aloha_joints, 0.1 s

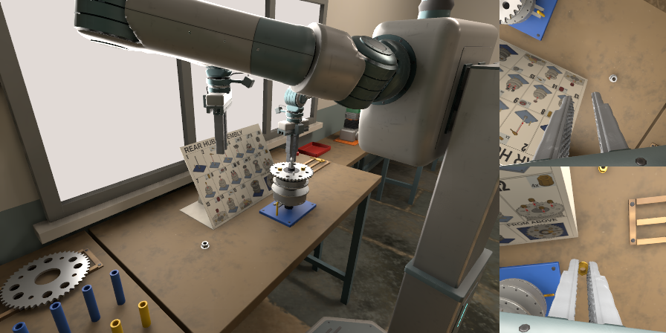R joints 90 25 -112 113 -100 70 -85, 510 -76 140, 1 0 -100, -8 -100 0, 13. L joints 120 62 -122 133 96 -77 -69, 440 316 297, 0 0 -100, -70 72 0, 27. Torso joints 868. Base. Camera -228 752 579, 71 -58 -40, -63 -78 1
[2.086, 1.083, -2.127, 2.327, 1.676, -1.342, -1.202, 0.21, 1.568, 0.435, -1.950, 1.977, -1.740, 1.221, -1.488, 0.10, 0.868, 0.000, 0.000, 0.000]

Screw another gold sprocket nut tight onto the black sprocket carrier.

[2.087, 1.083, -2.126, 2.328, 1.677, -1.342, -1.201, 0.21, 1.627, 0.383, -1.930, 2.035, -1.677, 1.237, -1.969, 0.00, 0.868, 0.000, 0.000, -0.001]
